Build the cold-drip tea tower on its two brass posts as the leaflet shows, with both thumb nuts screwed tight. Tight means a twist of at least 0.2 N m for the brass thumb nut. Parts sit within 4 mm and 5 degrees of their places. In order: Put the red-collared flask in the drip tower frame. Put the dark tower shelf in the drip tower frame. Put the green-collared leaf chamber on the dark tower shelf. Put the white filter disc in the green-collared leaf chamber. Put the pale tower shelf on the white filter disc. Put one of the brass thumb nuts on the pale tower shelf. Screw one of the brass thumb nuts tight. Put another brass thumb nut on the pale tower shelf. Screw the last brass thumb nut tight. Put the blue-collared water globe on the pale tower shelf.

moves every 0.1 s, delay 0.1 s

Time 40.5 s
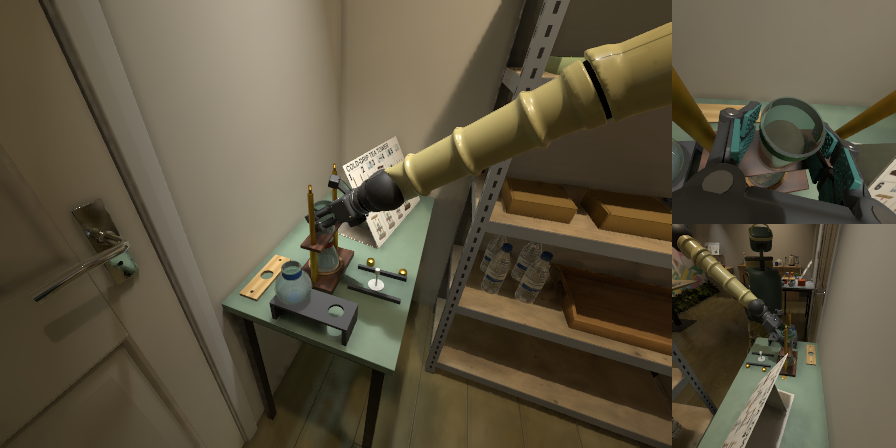C534 R497598411440560553566499575068e607494321 E497533

R527495478
R533500476500501500500
R536509476500503500474
R538520478500504500500
R540527479500505501500
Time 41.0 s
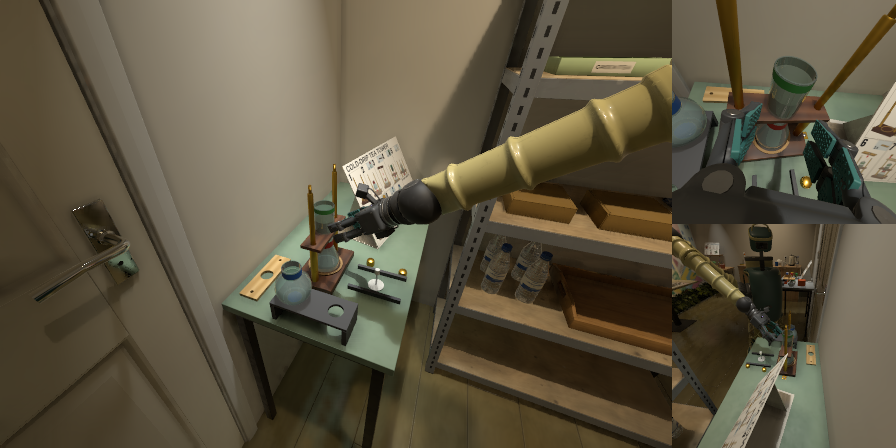C534 R513600399441560555568499573058e623494310 E497533

R542531479500508501500e544530488
R542532479500509500500e540530486
R539530479501510500500e540533486
R536527481501511501500e537533486
R522516488500507501500e522521491
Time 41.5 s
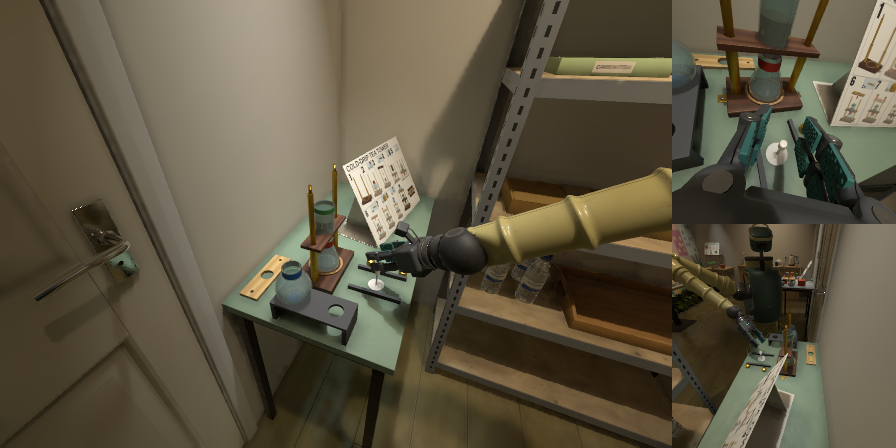C534 R535616387450558564579500562042e648512303 E497533

Re506506497
R498500500500501499500
R499499500
hold
hold
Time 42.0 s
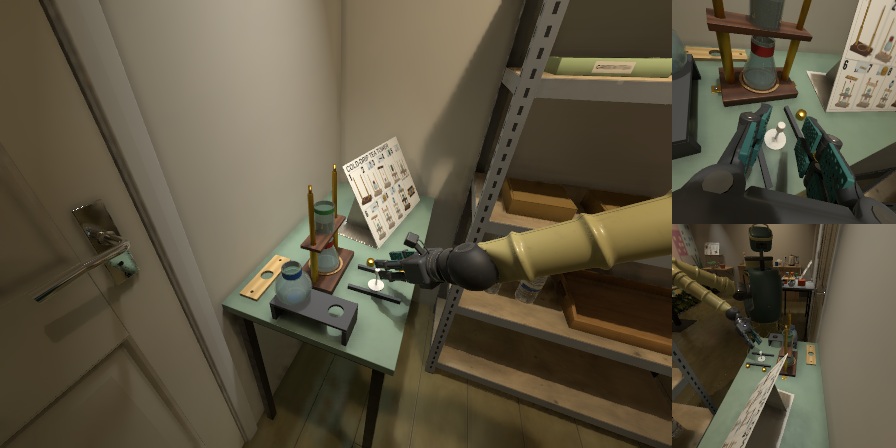C534 R539619385453558567581500558042e653518301 E497533

hold
R499500500
hold
R497502503
R493507508
R490513514
